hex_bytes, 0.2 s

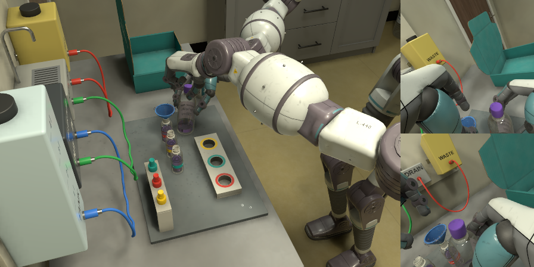R -53 799 1003, -44 55 -71, -86 -2 51, 46, tips 21 24 153, 30 90 155, 6 89 155. L -65 699 949, -16 96 21, 82 25 -52, 19, tips 22 -31 153, 22 -86 155, 9 -54 92. Base. Camera 901, -1 67 74, 100 2 0

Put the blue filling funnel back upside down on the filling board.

800800800800800800BF18008008008008008008008008007758488509F585B640D6F800800800800800800800800800800800800
